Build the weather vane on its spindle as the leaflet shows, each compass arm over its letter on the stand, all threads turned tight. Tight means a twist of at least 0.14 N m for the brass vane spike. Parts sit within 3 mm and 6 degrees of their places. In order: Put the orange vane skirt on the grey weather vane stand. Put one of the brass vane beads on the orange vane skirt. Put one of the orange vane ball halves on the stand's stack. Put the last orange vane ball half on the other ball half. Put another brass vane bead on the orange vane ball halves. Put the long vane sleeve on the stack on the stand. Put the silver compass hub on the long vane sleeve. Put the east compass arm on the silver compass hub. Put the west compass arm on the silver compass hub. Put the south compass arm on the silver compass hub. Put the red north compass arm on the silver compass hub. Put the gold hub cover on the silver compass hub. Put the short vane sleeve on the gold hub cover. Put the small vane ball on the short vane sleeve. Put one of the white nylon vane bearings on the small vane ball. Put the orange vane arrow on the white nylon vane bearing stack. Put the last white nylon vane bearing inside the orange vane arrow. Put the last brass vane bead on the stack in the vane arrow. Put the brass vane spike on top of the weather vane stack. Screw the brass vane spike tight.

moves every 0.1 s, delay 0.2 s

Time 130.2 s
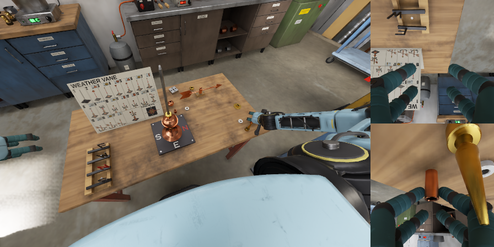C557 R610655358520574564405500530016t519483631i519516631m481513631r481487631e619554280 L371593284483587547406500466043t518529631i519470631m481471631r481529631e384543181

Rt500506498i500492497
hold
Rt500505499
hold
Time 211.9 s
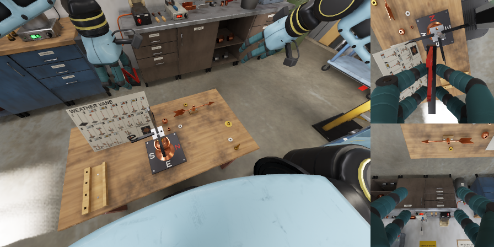C557 R561556356479579558406500466065t519459631i519541631m481540631r481460631e621546275 L455559320500600500508500400005t519510630i519488631m481489631r481510631e407524264

hold
B499498501
B497490506
B493480514
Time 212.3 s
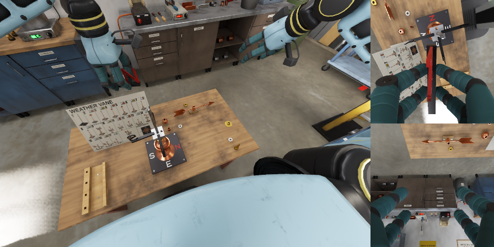C557 R561556356479579558406500466065t519459631i519541631m481540631r481460631e621546275 L455559320500600500508500400005t519510630i519488631m481489631r481510631e406524264

B489469521
Lt500483492m500530480 B486460526
R506500499500500501500 B484453531
B483448535
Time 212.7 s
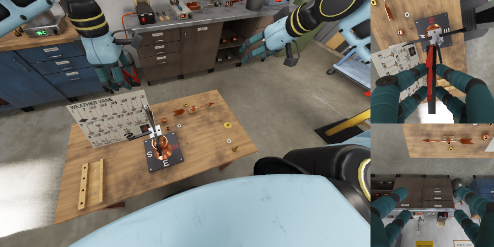C557 R562555356479579558406501466065t519459631i519541631m481540631r481460631e621546273 L456559319500600500508500400005t519510630i519488631m481489631r481510631e406524265

R500500500 B482445537
B482444537
B482445536
B484449534
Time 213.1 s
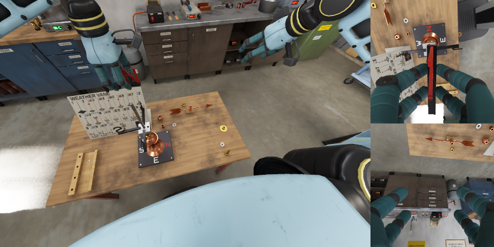C557 R562555356479579558406500466065t519459631i519541631m481540631r481460631e618546273 L455559320500600500508500400006t519510631i519489631m481489631r481511631e404524265

B485455531
B487462526
B490471519
B494481512
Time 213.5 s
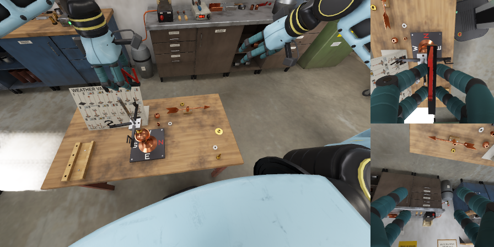C557 R561556356479579558406500466065t519459631i519541631m481540631r481460631e618546274 L455559320500600500508500400006t519510631i519489631m481489631r481511631e403524265

B497492506
hold
hold
hold
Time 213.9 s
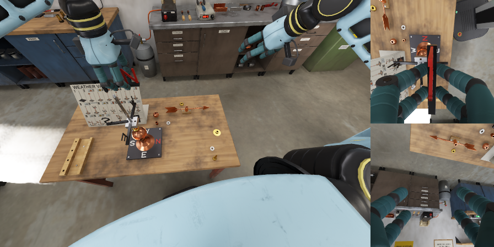C557 R561556356479579558406500466065t519459631i519541631m481540631r481460631e619546275 L454559320500600500508500400006t519510631i519489631m481489631r481511631e405524263

hold
hold
hold
hold
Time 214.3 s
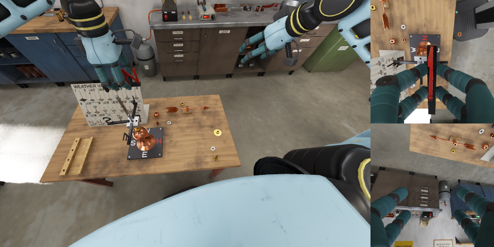C557 R562555356479579558406500466065t519459631i519541631m481540631r481460631e621546275 L456559320500600500508500400006t519510631i519489631m481489631r481511631e407524264

hold
hold
hold
hold
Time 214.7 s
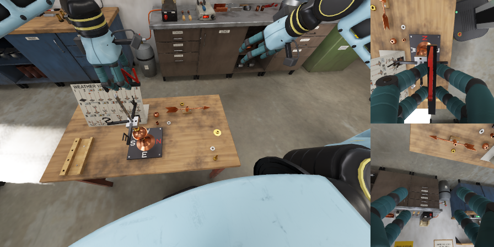C557 R561555356479579558406500466065t519459631i519541631m481540631r481460631e621546275 L455559320500600500508500400006t519510631i519489631m481489631r481511631e407524264

L502515503
L503533509
L505550514
L506557517
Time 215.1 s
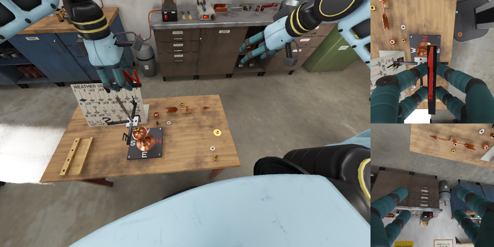C557 R561555356479579558406500466065t519459631i519541631m481540631r481460631e621546275 L456562321500600500508500400006t519510631i519489631m481489631r481511631e406525264

L507562518500501500500e508526512
L507563517e510526512
L504564515e509527510
L500564513e507530508
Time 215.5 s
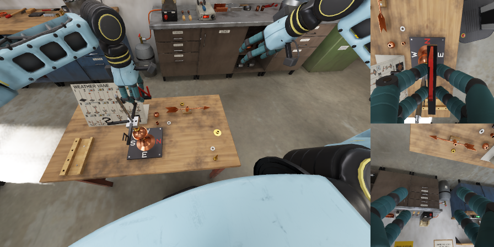C557 R561556356479579558406500466065t519459631i519541631m481540631r481460631e621546274 L458583327499600499508499400006t519510631i519489631m481489631r481511631e409533268

L494564509502501499500e502529504
L489562505
L487552501
L488538499
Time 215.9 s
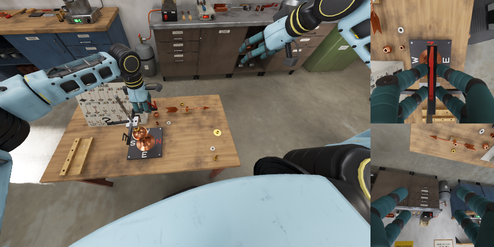C557 R561556356479579558406500466065t519459631i519541631m481540631r481460631e621546274 L458606332500600499507499400006t519510631i519489631m481489631r481511631e411543271

L492522499
hold
hold
hold
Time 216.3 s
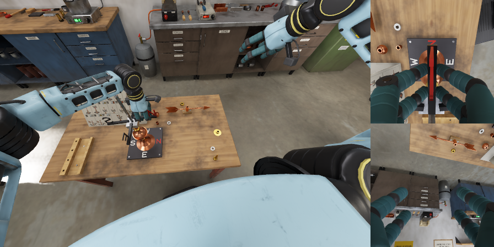C557 R561555356479579558406500466065t519459631i519541631m481540631r481460631e621546275 L455619332500600500507500400006t519510631i519489631m481489631r481511631e410550271

L499499498
hold
L498499498500500499500
L498498499500500498500
L498498499500500496500
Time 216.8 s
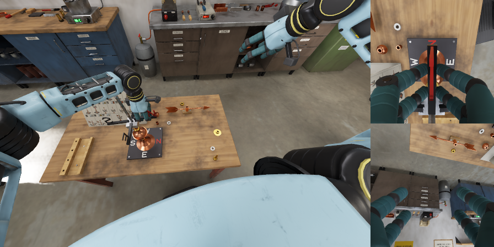C557 R561555356479579558406500466065t519459631i519541631m481540631r481460631e621546275 L454619332500600500507500400006t519510631i519489631m481489631r481511631e410551271

L497498499500499496500
L497500499500499497500
L498502499501500498500
L499504499
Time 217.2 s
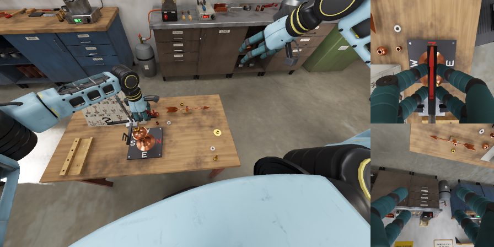C557 R561555356479579558406500466065t519459631i519541631m481540631r481460631e621546275 L454619332504600500507500400006t519510631i519489631m481489631r481511631e409551270

L500505498500500499500
L500506498
L500506498500500501500
L500506499
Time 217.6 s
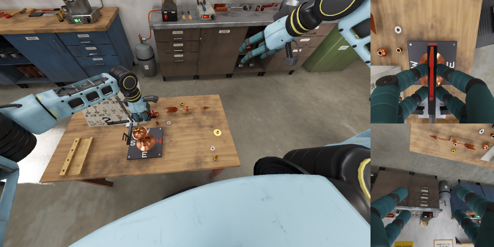C557 R561555356479579558406500466065t519459631i519541631m481540631r481460631e621546275 L454620332506600500507500400006t519510631i519489631m481489631r481511631e408552269

L500506499500500502500
L500506499500500503500
L500506499500500503500
L500505499500500503500
